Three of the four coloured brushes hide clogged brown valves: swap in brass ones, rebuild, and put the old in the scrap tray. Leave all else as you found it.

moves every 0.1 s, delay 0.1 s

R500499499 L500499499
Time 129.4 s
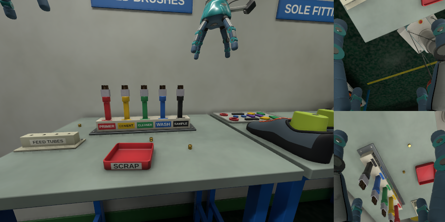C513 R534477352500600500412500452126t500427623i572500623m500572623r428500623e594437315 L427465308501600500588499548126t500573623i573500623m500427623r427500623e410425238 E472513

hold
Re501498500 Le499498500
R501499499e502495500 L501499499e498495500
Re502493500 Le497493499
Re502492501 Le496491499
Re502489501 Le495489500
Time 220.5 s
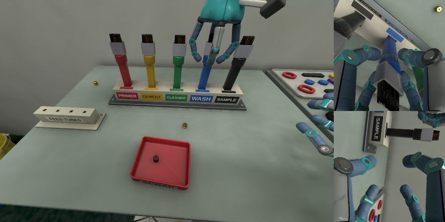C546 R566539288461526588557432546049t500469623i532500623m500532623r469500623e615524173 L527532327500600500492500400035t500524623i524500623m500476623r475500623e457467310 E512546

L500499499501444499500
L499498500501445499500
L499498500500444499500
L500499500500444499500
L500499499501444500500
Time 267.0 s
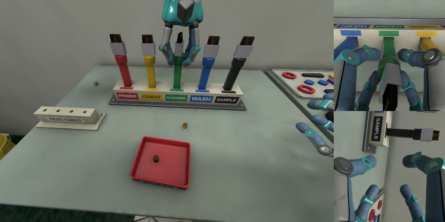C546 R566539288461526588557432546049t500469623i532500623m500532623r469500623e615524173 L508533328500600500426500433035t500524623i524500623m500476623r476500623e437467315 E512546

L500498499500477500500t500501501
L500499500500456500500
L500499500501446500500
L500499499501444500500
L500498499501445499500
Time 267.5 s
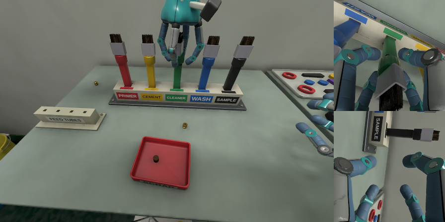C546 R566539288461526588557432546049t500469623i532500623m500532623r469500623e615524173 L508533328500600500472500404036t500525623i525500623m500475623r475500623e437467315 E512546

L500499499501445499500
L499499500500445499500
L500499499500444499500
L500499499501443500500
L500499499501444500500e502497500
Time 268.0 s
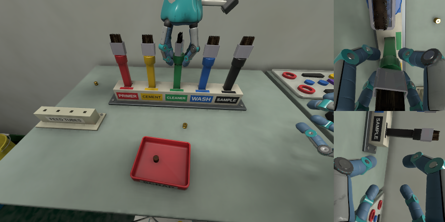C546 R566539288461526588557432546049t500469623i532500623m500532623r469500623e615524173 L508533328500600500568500427036t500525623i525500623m500475623r475500623e437468315 E512546

L500498500501445500500
L499498500501444499500
L499499499500444499500
L500499499500445499500
L500499499501445500500
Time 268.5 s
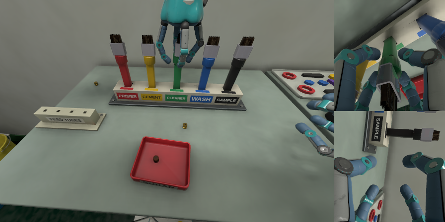C546 R566539288461526588557432546049t500469623i532500623m500532623r469500623e615524173 L507533328500600500597500522036t500525623i525500623m500475623r475500623e437467315 E512546

L500499499501445500500
L500499500501444500500
L500499500500444499500
L500498499500444499500
L500498499501444500500
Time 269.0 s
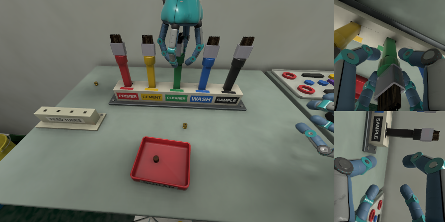C546 R566539288461526588557432546049t500469623i532500623m500532623r469500623e615524173 L508533328500600500530500595036t500525623i525500623m500475623r475500623e437468315 E512546

L500499499501444500500
L500499500501444500500
L499499500500445499500
L500499499500449499500
L500499499500467500500
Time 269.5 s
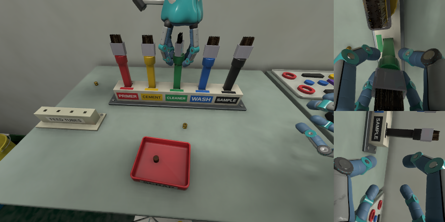C546 R566539288461526588557432546049t500469623i532500623m500532623r469500623e615524173 L508533328500600500433500574036t500525623i525500623m500475623r475500623e437468315 E512546

hold
hold
L500499499500500500500
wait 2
L500497499500501500500t500495500i497500500m500504500r504500500
L500495499500502500500t500494500i496500500m500505500r505500500
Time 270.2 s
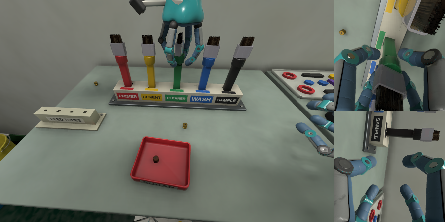C546 R566539288461526588557432546049t500469623i532500623m500532623r469500623e615524173 L508533328500600500414500551036t500525623i525500623m500475623r475500623e437468315 E512546

L500495499500503500500t500494500m500505500r505500500
L500497499500507500500t500494500i496500501m500505500r505500500
L500499500500525500500t500494500i496500501m500505500r505500500
L500499500500545500500t500499499i495500500m500501499r501500499
L499499499500554500500i494500499m500501499r500500499
